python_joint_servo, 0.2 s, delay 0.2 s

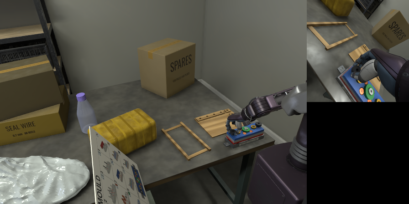R joints 118 43 -122 127 62 -50 71, 456 -69 74, 0 0 -100, 90 43 0, 17, tips 13 23 104, 20 51 105, 4 54 104, -8 34 51, -18 34 46. Torso joints 480. Base. Camera -256 405 741, 84 -14 -52, -20 -98 -7
arm.servo_j([2.067, 0.747, -2.131, 2.223, 1.088, -0.871, 1.246])
arm.gripper.move(0.017)
arm.move_thumb(0.013, 0.023, 0.104)
arm.move_index(0.020, 0.051, 0.105)
arm.move_middle(0.004, 0.054, 0.104)
arm.move_ring(-0.008, 0.034, 0.051)
arm.move_little(-0.018, 0.034, 0.046)
torso.move(0.480)
base.move(0.000, 0.000, 0.000)

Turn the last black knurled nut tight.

arm.servo_j([2.041, 0.670, -2.085, 2.250, 1.035, -1.105, 1.594])
arm.gripper.move(0.000)
arm.move_thumb(0.016, 0.060, 0.085)
arm.move_index(0.017, 0.035, 0.098)
arm.move_middle(0.004, 0.036, 0.095)
arm.move_ring(-0.008, 0.034, 0.048)
arm.move_little(-0.018, 0.034, 0.043)
